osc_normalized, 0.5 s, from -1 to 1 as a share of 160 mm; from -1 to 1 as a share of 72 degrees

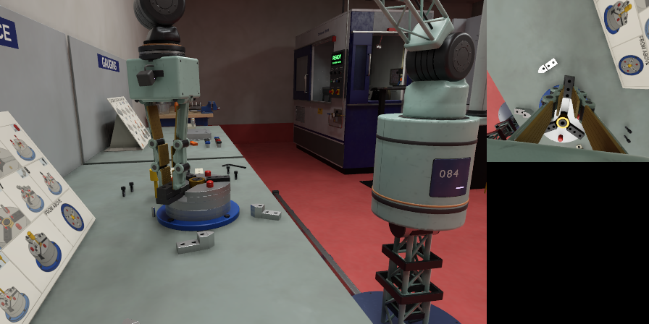R 286 -805 125, 1 1 -100, -50 -87 -1, 22. Camera 977 -755 307, -96 15 -22, 15 99 -1

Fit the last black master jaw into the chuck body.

[0.001, -0.002, -0.010, 0.000, 0.000, 0.000, 0.86]
